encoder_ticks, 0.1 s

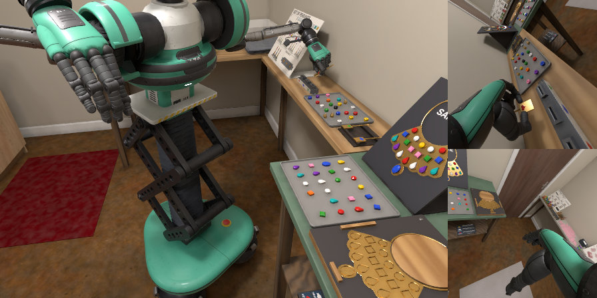R joints 72 119 -33 130 109 -72 22, 343 -377 1155, 0 0 -100, 100 0 0, 96, tips 15 -12 123, 21 106 124, 4 106 125, -13 107 122, -28 104 102. L joints -46 41 73 85 100 -78 -96, 190 682 869, 21 25 -95, -81 59 -2, 10, tips 18 -29 107, 18 -63 108, 6 -44 65, -10 -42 57, -22 -41 52. Torso joints 246. Base. Camera 780 -553 1334, -59 59 -55, 73 69 -4
2863,3399,1667,3524,3283,1225,2298,96,15,-12,123,21,106,124,4,106,125,-13,107,122,-28,104,102,1529,2514,2880,3012,3190,1156,956,10,18,-29,107,18,-63,108,6,-44,65,-10,-42,57,-22,-41,52,246,0,0,2048

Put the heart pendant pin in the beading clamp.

2863,3399,1668,3524,3283,1225,2299,96,15,-12,123,21,106,124,4,106,125,-13,107,122,-28,104,102,1542,2437,2914,3068,3178,1194,886,0,17,-31,105,19,-58,106,6,-45,65,-11,-42,57,-21,-41,52,246,0,0,2048
